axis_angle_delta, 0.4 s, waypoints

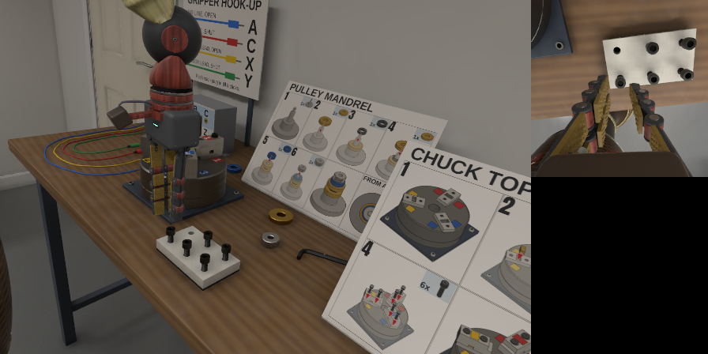R 308 -344 93, 0 1 -100, -46 -89 0, 26. Camera -149 -656 408, 87 28 -41, 35 -93 11

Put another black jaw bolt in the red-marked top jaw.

position: -0.1 -0.2 -2.8; rotation: -0.79 -0.56 -0.26 0.1
